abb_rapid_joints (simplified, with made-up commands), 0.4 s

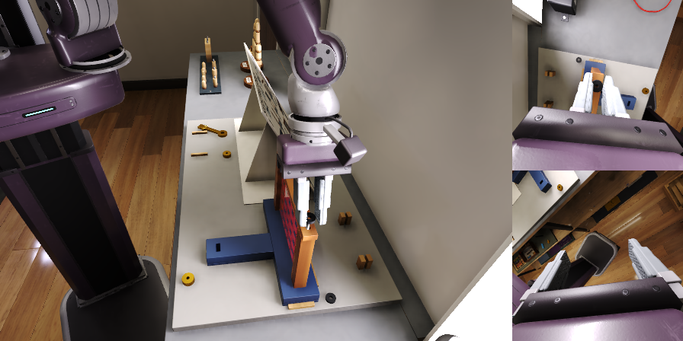R joints 12 -3 30 131 57 31 75, 320 -145 319, 16 40 -90, 67 -72 -21, 94. L joints 29 46 5 93 29 29 103, 513 381 243, 27 -11 -96, -40 -92 0, 19. Torso joints 871. Base. Camera 749 143 602, -66 39 -64, 51 86 1
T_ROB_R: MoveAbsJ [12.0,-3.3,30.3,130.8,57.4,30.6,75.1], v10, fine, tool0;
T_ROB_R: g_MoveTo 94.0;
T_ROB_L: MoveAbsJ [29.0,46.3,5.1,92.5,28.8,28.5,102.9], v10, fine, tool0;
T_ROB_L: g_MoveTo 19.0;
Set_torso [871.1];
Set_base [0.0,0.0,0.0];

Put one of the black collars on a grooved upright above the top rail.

T_ROB_L: MoveAbsJ [29.1,47.4,5.7,92.0,29.8,27.6,101.6], v30, fine, tool0;
T_ROB_L: g_MoveTo 13.0;
